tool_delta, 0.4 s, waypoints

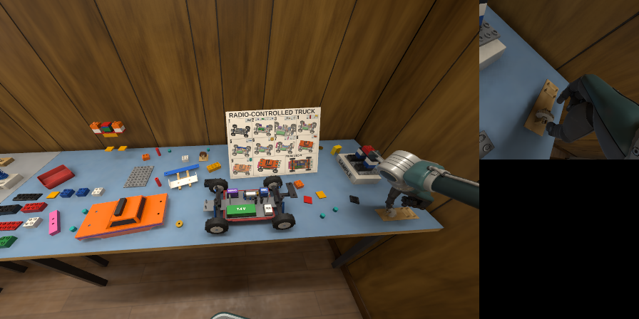R 559 503 310, 8 99 -13, 99 -7 8, 24, tips 15 20 124, 15 74 125, 7 44 74, -10 40 66, -21 39 60. Base. Camera 1392, 0 67 74, 100 0 0

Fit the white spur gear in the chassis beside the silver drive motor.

R501497521501500500492t500506500i500494500m500500500r500500500l500500500 B500500500
